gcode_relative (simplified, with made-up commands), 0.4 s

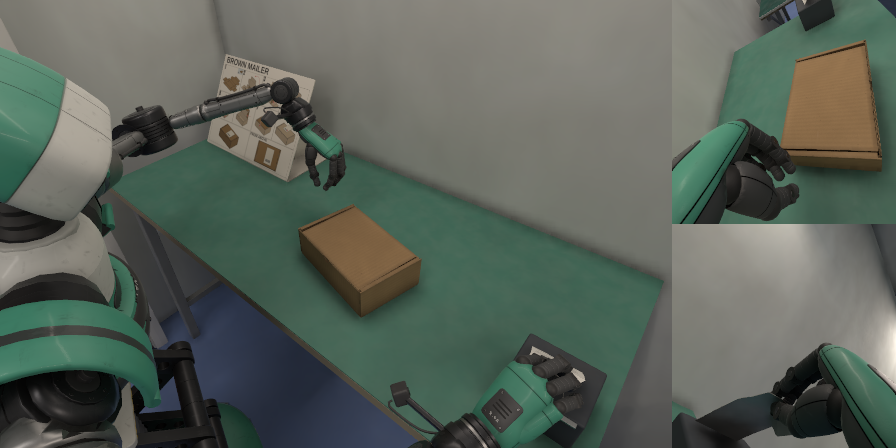R 617 -374 148, 92 2 -38, 38 2 92, 0, tips 16 41 124, 24 50 125, 5 54 125, -13 49 120, -27 49 109. L 560 222 139, -12 0 -99, -63 77 8, 10, tips 15 -35 124, 21 -59 125, 4 -59 125, -13 -60 121, -28 -62 109. Base. Camera 238 -517 668, 33 70 -63, 89 -46 -5

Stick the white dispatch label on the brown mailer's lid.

T1 G91 G1 X13.7 Y39.1 Z35.6 A0.0 B0.1 C-0.5 S0.0
T1 M100 (index) -0.8 1.2 0.7
T1 M100 (middle) -0.1 -1.3 -0.3
